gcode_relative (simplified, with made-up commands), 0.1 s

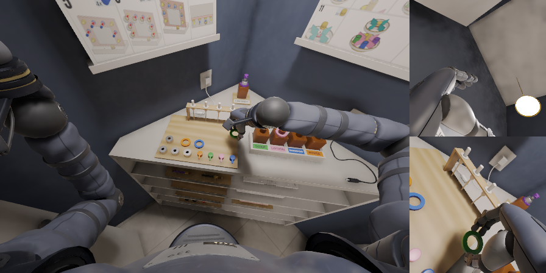R 476 -140 975, 5 -3 -100, 97 25 4, 38, tips 15 18 125, 24 71 126, 6 71 125, -10 40 59, -21 40 54. L 344 219 1435, 32 -63 70, 20 -68 -71, 96, tips 15 12 123, 21 -106 124, 4 -106 125, -13 -107 122, -28 -104 102. Camera 126 -4 1392, 62 -3 -78, -4 -100 0

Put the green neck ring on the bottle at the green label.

T1 G91 G1 X1.8 Y-20.0 Z9.9 A-0.4 B-0.7 C-1.7 S22.8
